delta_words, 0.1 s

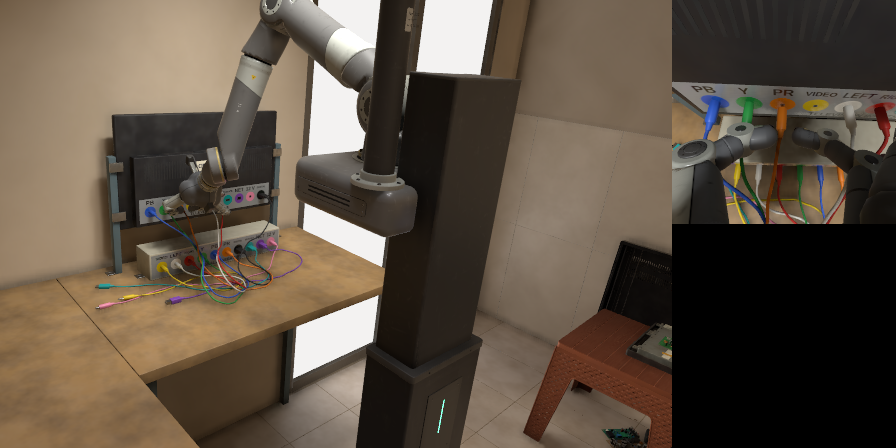R -397 490 1423, -50 66 56, 74 0 67, 15, tips 0 -20 158, 30 125 157, 0 19 160, -30 123 158. Base. Camera 675, 3 33 94, 100 -8 0

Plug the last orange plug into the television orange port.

R right 3 down 4 near 4 tipaway 2 cw 1 tipleft 2 close 3t500501500i500501499m500498500r500502498 B500500500
